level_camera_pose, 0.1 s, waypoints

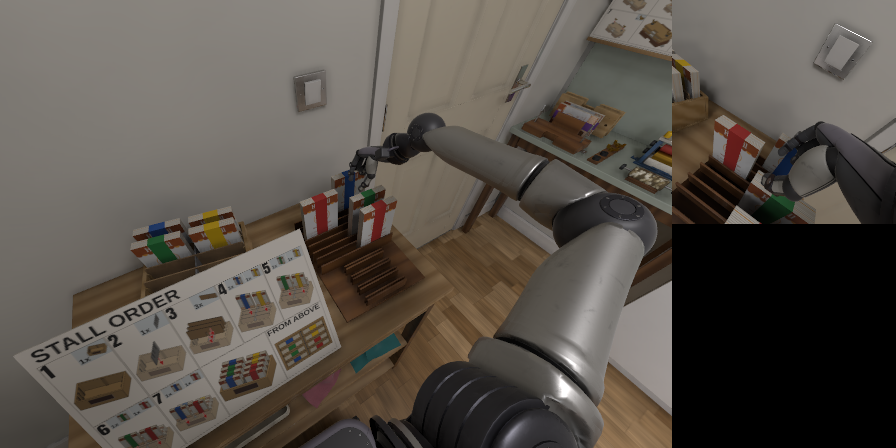R 49 426 508, -35 92 -19, -49 0 87, 17, tips 13 18 104, 13 61 105, 5 36 62, -8 34 55. Base. Head -29 49. Camera 649, 0 75 66, 100 0 0
R512607377465592481451500587017t500500500i500500500m500500500r500500500 B500500500 E500500

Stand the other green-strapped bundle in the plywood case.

R521610379465592481451500587017i500499500 E502500
